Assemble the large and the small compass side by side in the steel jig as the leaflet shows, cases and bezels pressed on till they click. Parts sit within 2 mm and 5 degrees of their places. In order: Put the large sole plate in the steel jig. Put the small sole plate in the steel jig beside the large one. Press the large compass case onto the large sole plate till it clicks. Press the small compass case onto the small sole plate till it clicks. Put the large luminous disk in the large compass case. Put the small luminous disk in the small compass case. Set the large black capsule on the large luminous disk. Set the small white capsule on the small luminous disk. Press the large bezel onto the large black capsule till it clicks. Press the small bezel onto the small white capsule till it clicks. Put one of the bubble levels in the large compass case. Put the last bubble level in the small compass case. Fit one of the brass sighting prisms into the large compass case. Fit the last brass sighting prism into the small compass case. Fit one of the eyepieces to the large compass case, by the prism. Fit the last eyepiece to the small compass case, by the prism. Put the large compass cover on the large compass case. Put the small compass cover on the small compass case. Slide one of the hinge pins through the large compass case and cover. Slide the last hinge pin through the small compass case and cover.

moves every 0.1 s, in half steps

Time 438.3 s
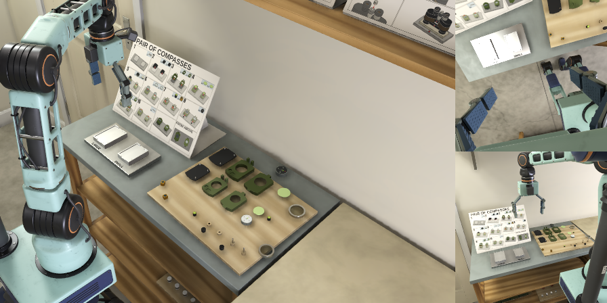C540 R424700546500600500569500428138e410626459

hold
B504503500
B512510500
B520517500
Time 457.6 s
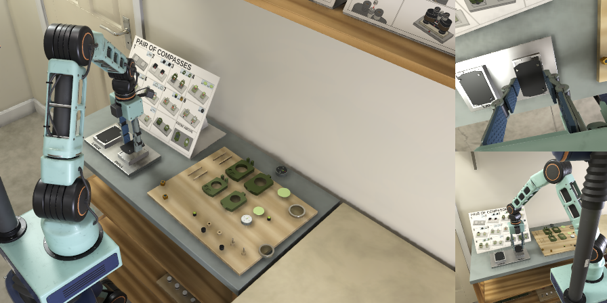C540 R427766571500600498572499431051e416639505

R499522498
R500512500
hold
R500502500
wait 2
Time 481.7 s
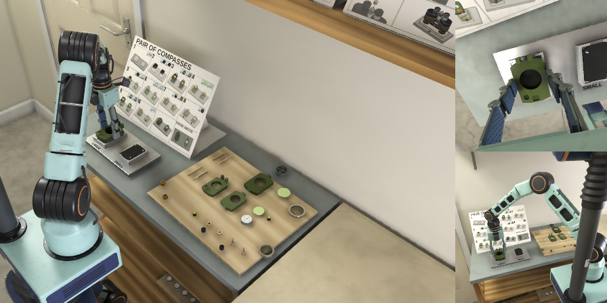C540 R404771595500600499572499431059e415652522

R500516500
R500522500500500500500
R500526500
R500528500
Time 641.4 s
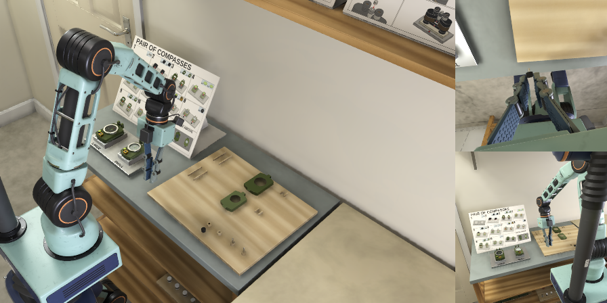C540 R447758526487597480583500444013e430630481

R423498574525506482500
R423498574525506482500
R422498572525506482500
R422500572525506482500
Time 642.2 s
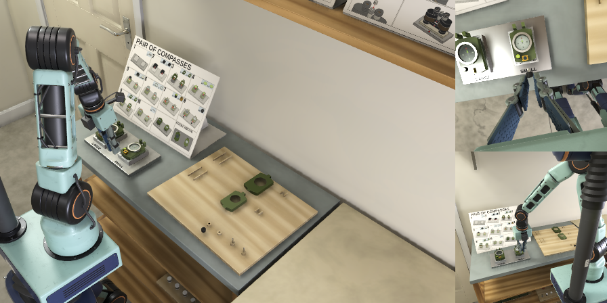C540 R413758558515597516577499436013e413629483

R421498575525506480500
R422496572525508480500
R428498570523508481500
R439512559520506484500
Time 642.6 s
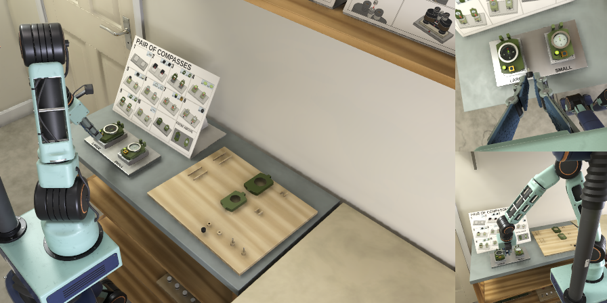C540 R395757573531590532573499432013e404633495

R457528544517504487500
R477534524510502492500
R494538507
R503536501
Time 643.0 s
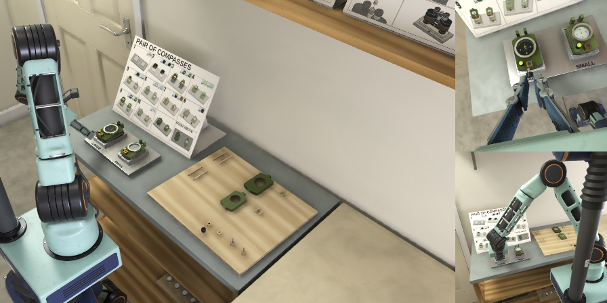C540 R389765579537585537572499431013e396639505

R504534500
R500532500
R499530498
R502520499
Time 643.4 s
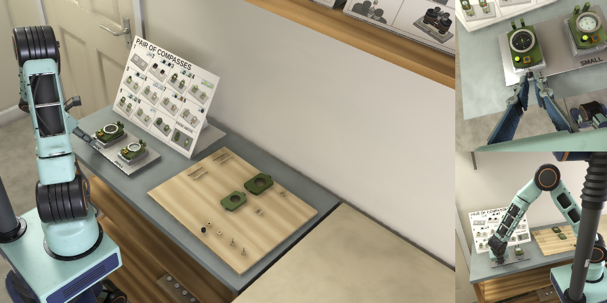C540 R389772579537585537572499431013e394642509

R502510499
R500504500
hold
hold
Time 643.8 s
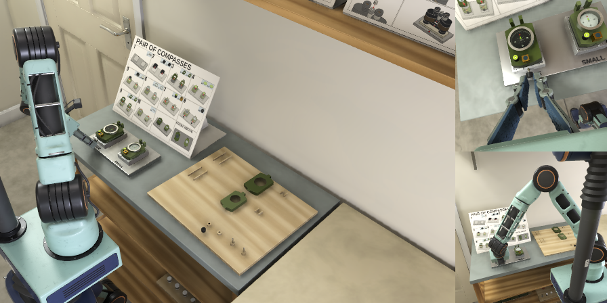C540 R389773579537585537572499430013e394643510

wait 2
R505500502
R508500505
R508500505498498501500
R507500506
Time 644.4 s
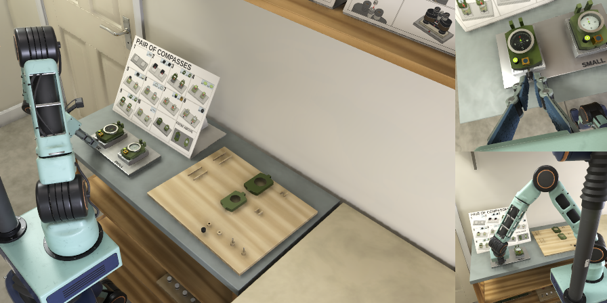C540 R390773580537585537572499431013e395643510

R507500508
R510500509
R512500510
R513500512502502499500
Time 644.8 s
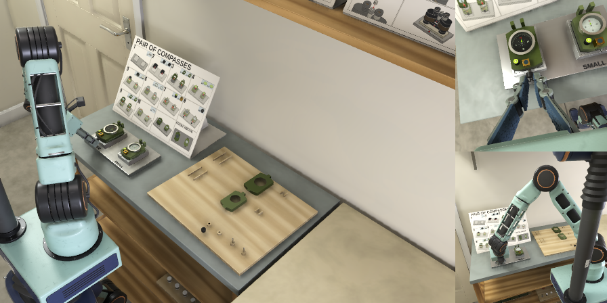C540 R391773581536585537573499431013e396643510

R507504508
hold
hold
R504502500
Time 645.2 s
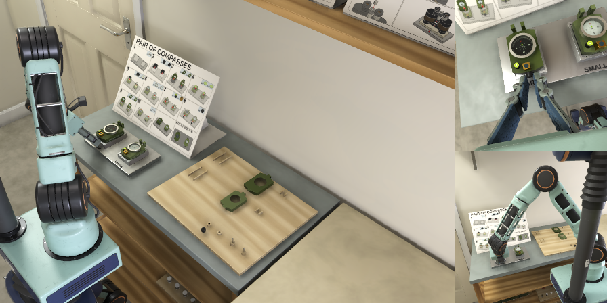C540 R392773582536585537572499431013e396643511

R502502499
hold
R502502499500500500510
R502502499500500500507
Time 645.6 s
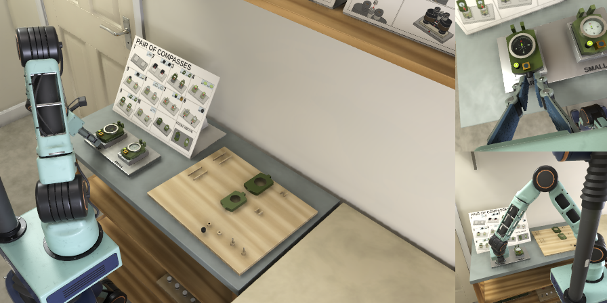C540 R392773582536585537572499431018e395643511

hold
hold
R500498500
hold
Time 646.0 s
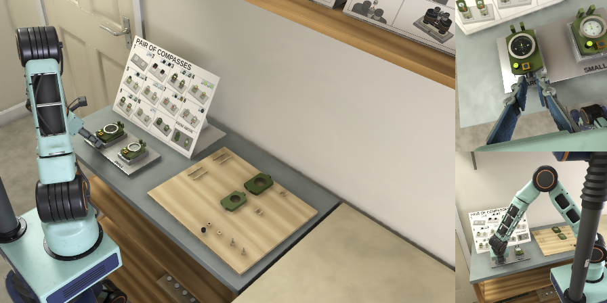C540 R392773582536585537572499431020e396643511

R500500500
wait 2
R497488499
R496474495
R493452488498500501500
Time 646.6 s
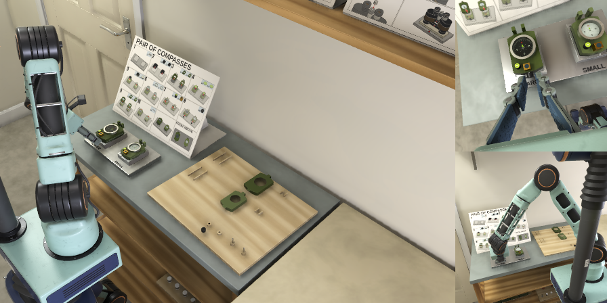C540 R392771581536585537572499431020e396642509

R497438480497500503516
R524452461489496511500
R555476441479492519500
R574492431474490523500
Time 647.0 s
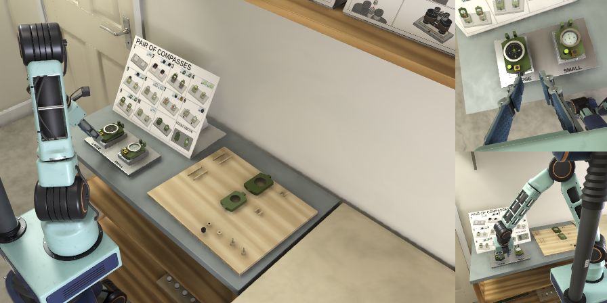C540 R397761573529591531574499433036e405633496

R576502430474488523500
R578506430472488521500
R578504430472490521500
R576502430472490521500
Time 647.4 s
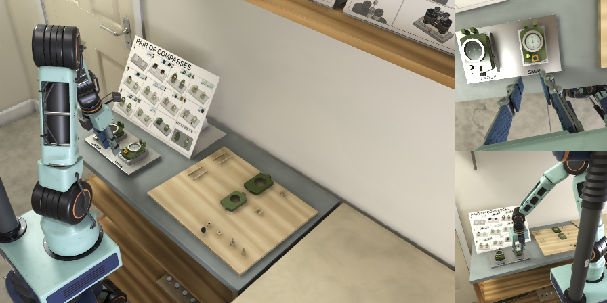C540 R414761558511598514580499440036e416630486

R578502428470490522500e555504486
R576504429469490520500e558508495
R576504430469490520500e555512503
R576502430468490518500e554516507
